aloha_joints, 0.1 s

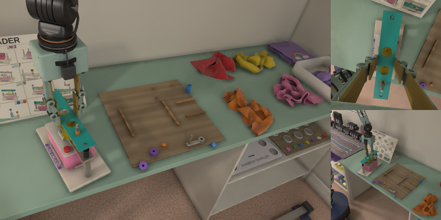R joints -14 30 133 0 17 -47, 557 129 180, 0 0 -100, 87 -49 0, 51. Torso joints 166. Base. Camera 78 -310 780, 72 20 -66, 39 -91 14
[-0.239, 0.522, 2.322, -0.001, 0.301, -0.816, 0.29, 0.166, 0.000, 0.000, 0.000]

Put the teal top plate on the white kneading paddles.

[-0.240, 0.543, 2.329, -0.001, 0.272, -0.815, 0.24, 0.166, 0.000, 0.000, 0.000]
